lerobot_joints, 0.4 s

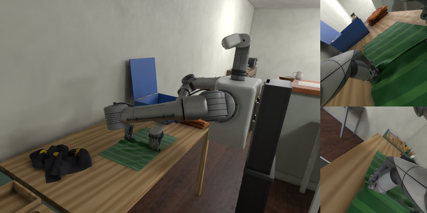R joints 73 46 -103 126 45 -30 24, 438 10 798, 0 1 -100, 1 100 1, 0, tips 16 38 135, 25 52 135, 8 55 137, -11 52 132. L joints 70 35 -78 85 100 -46 -38, 652 4 798, 0 -1 -100, 1 100 -1, 0, tips 19 -55 133, 28 -59 137, 6 -45 131, -11 -56 132. Torso joints 693. Base. Camera -95 1010 1426, 44 -84 -31, -87 -49 7
{"right_j1.pos": 72.9, "right_j2.pos": 45.6, "right_j3.pos": -103.1, "right_j4.pos": 126.2, "right_j5.pos": 45.0, "right_j6.pos": -29.6, "right_j7.pos": 24.2, "right_grip.pos": 0, "right_thumb_x.pos": 16.3, "right_thumb_y.pos": 37.6, "right_thumb_z.pos": 135.3, "right_index_x.pos": 25.1, "right_index_y.pos": 52.0, "right_index_z.pos": 135.0, "right_middle_x.pos": 8.0, "right_middle_y.pos": 54.7, "right_middle_z.pos": 136.8, "right_ring_x.pos": -11.2, "right_ring_y.pos": 51.6, "right_ring_z.pos": 131.7, "left_j1.pos": 69.6, "left_j2.pos": 35.2, "left_j3.pos": -77.8, "left_j4.pos": 84.8, "left_j5.pos": 100.3, "left_j6.pos": -45.9, "left_j7.pos": -38.5, "left_grip.pos": 0, "left_thumb_x.pos": 19.3, "left_thumb_y.pos": -54.6, "left_thumb_z.pos": 133.0, "left_index_x.pos": 27.7, "left_index_y.pos": -59.5, "left_index_z.pos": 137.0, "left_middle_x.pos": 6.1, "left_middle_y.pos": -45.5, "left_middle_z.pos": 130.8, "left_ring_x.pos": -11.4, "left_ring_y.pos": -56.0, "left_ring_z.pos": 132.3, "t1.pos": 693.2, "forward.pos": 0.0, "left.pos": 0.0, "turn_left.pos": 0.0}

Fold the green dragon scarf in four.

{"right_j1.pos": 72.8, "right_j2.pos": 45.5, "right_j3.pos": -103.2, "right_j4.pos": 126.1, "right_j5.pos": 45.1, "right_j6.pos": -29.5, "right_j7.pos": 24.1, "right_grip.pos": 0, "right_thumb_x.pos": 23.2, "right_thumb_y.pos": 84.2, "right_thumb_z.pos": 110.3, "right_index_x.pos": 17.6, "right_index_y.pos": 27.8, "right_index_z.pos": 122.3, "right_middle_x.pos": 5.2, "right_middle_y.pos": 38.3, "right_middle_z.pos": 127.9, "right_ring_x.pos": -11.2, "right_ring_y.pos": 52.0, "right_ring_z.pos": 131.3, "left_j1.pos": 69.9, "left_j2.pos": 35.5, "left_j3.pos": -77.6, "left_j4.pos": 85.3, "left_j5.pos": 100.3, "left_j6.pos": -46.1, "left_j7.pos": -38.0, "left_grip.pos": 58, "left_thumb_x.pos": 12.1, "left_thumb_y.pos": -11.8, "left_thumb_z.pos": 133.8, "left_index_x.pos": 24.8, "left_index_y.pos": -89.4, "left_index_z.pos": 135.7, "left_middle_x.pos": 6.9, "left_middle_y.pos": -89.8, "left_middle_z.pos": 135.7, "left_ring_x.pos": -11.4, "left_ring_y.pos": -89.9, "left_ring_z.pos": 131.6, "t1.pos": 693.0, "forward.pos": 0.0, "left.pos": 0.2, "turn_left.pos": 0.0}
